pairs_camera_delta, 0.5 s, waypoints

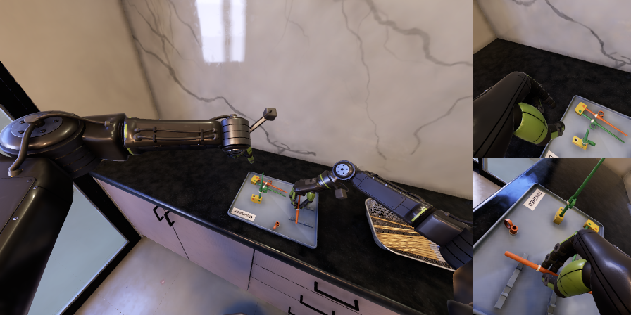R 254 196 648, -6 87 50, -91 -25 32, 3, tips 15 37 124, 24 55 126, 6 55 125, -10 41 58, -21 40 52. L 39 -2 548, 40 58 71, 44 56 -70, 13, tips 15 -27 124, 15 -66 125, 6 -44 74, -10 -40 66, -21 -39 60. Base. Camera 606, 0 -78 -62

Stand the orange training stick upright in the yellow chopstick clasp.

R: position x=-50 y=-22 z=-41 rotation rx=+9.8 ry=+5.9 rz=-1.6 grip=-3 thumb thumb_x=+1 thumb_y=+10 thumb_z=-3 index index_x=-1 index_y=-6 index_z=-2 middle middle_x=+0 middle_y=-6 middle_z=-3 ring ring_x=-1 ring_y=+3 ring_z=-2 little little_x=+0 little_y=+2 little_z=-2 | L: position x=+0 y=+0 z=+0 grip=-1 thumb thumb_x=+0 thumb_y=+0 thumb_z=+0 index index_x=+1 index_y=+1 index_z=+0 middle middle_x=+0 middle_y=+0 middle_z=+0 ring ring_x=+0 ring_y=+0 ring_z=+0 little little_x=+0 little_y=+0 little_z=+0
